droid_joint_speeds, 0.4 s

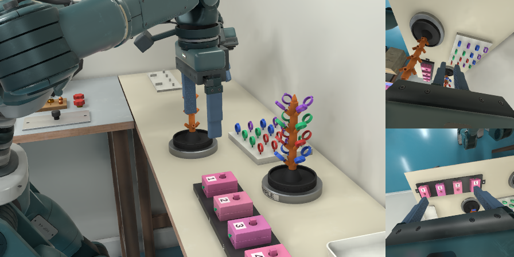R joints 1 102 14 126 -72 95 -142, 315 -362 227, 0 0 -100, 0 100 0, 110. L joints 84 33 -79 89 -78 72 143, 508 43 165, 0 -51 -86, 100 0 0, 20. Torso joints 380. Base. Camera 73 -1092 515, 27 89 -37, 95 -31 -5

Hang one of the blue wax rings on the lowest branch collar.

[0.00, 0.00, 0.00, 0.00, 0.00, 0.00, 0.00, 0.00, -0.21, -0.29, -0.14, -0.44, -0.16, -0.14, -0.25, 0.82, 0.000, 0.000, 0.000, 0.000]
